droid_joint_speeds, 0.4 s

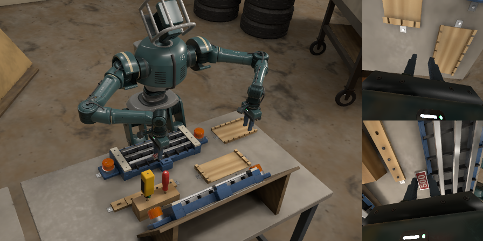R joints 80 54 -83 113 -96 92 -32, 419 -226 113, 0 0 -100, -100 0 0, 27. L joints 89 55 -91 103 89 -89 -48, 460 262 131, 0 0 -100, -99 10 0, 30. Torso joints 434. Base. Camera 1508 -858 1296, -65 44 -61, 52 85 7

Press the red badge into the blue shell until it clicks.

[-0.10, -0.28, -0.06, -0.05, -0.12, -0.06, 0.22, 1.00, 0.00, 0.00, 0.00, 0.00, 0.00, 0.00, 0.00, 0.72, 0.000, 0.000, 0.000, 0.000]
